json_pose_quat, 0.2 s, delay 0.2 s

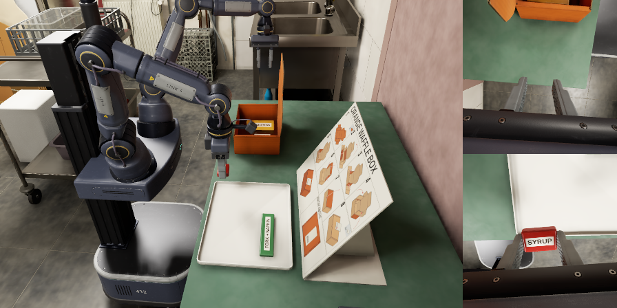R 405 -283 105, 0 -1 -100, 7 -100 1, 47. L 506 341 183, 0 -26 -96, -100 0 0, 36. Base. Camera 546 -1113 744, -11 81 -57, 99 11 -4
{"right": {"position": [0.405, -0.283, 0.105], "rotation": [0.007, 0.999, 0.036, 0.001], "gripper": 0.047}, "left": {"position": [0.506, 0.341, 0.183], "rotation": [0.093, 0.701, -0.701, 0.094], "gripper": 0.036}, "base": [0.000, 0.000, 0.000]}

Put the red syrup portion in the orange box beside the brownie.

{"right": {"position": [0.413, -0.171, 0.116], "rotation": [0.001, 1.000, 0.023, 0.001], "gripper": 0.037}}
